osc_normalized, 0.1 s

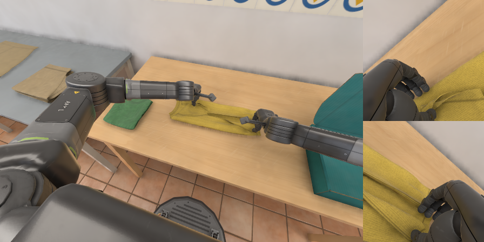R 541 -168 26, 18 -1 -98, 98 0 18, 29, tips 15 25 124, 21 69 126, 4 69 125, -12 69 121, -28 71 109. L 605 129 31, 17 0 -99, -99 1 -17, 30, tips 15 -25 124, 21 -69 125, 4 -69 125, -13 -70 122, -28 -72 109. Base. Head 18 51. Camera 89 24 564, 56 20 -80, 32 -95 -2

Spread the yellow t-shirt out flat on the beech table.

[0.035, 0.001, 0.000, 0.001, -0.020, 0.001, 0.40, 0.000, 0.000, 0.000, 0.000, 0.000, 0.000, 0.000, 0.000, 0.000, 0.000, 0.000, 0.000, 0.000, 0.000, 0.000, 0.036, 0.000, 0.000, -0.002, -0.012, 0.001, 0.39, 0.000, 0.000, 0.000, 0.000, 0.000, 0.000, 0.000, 0.000, 0.000, 0.000, 0.000, 0.000, 0.000, 0.000, 0.000, 0.000, 0.000, 0.000, 0.000, 0.000]
